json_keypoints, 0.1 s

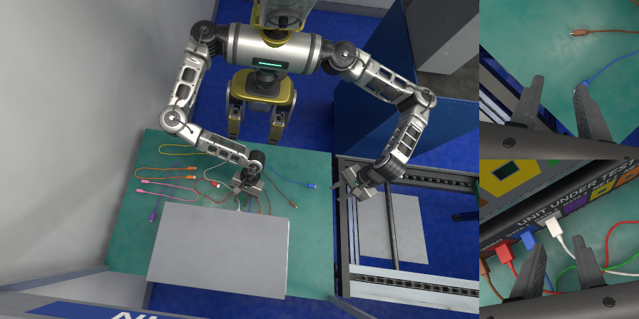R 513 -25 109, 50 -12 -86, -26 -97 -1, 30. L 444 314 190, 19 -28 -94, -82 -57 0, 34. Base. Camera 667 -42 971, -35 -1 -94, -14 99 4
{"right": {"points": [452.9, -10.6, 211.5, 519.1, -1.2, 108.8, 506.2, -49.3, 108.2]}, "left": {"points": [420.6, 347.7, 302.8, 421.6, 298.4, 190.2, 465.8, 329.1, 190.0]}, "base": [0.0, 0.0, 0.000]}

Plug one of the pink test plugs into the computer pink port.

{"right": {"points": [450.4, -56.5, 221.4, 517.0, -60.3, 118.6, 495.6, -105.2, 118.4]}, "left": {"points": [420.8, 347.8, 303.5, 421.8, 298.6, 190.8, 466.1, 329.3, 190.7]}, "base": [0.1, 0.0, 0.000]}
